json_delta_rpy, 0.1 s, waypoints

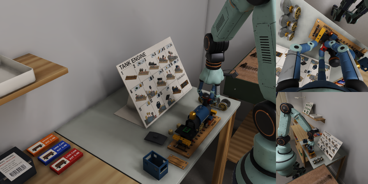R 170 -280 123, 0 0 -100, 36 93 0, 20, tips 0 -23 147, 15 8 148, -14 6 148. Base. Camera 191 708 744, 24 -82 -52, -96 -26 -3

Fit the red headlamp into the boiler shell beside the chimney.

{"arm": {"position": {"x": 0.1, "y": -0.3, "z": 1.0}, "grip": 0.18, "thumb": {"thumb_x": 0.0, "thumb_y": -3.5, "thumb_z": 0.0}, "index": {"index_x": 3.2, "index_y": 1.5, "index_z": 0.1}, "middle": {"middle_x": -3.2, "middle_y": 1.4, "middle_z": 0.1}}, "base": {"forward": -0.3, "left": 0.7, "turn_left": 0.0}}
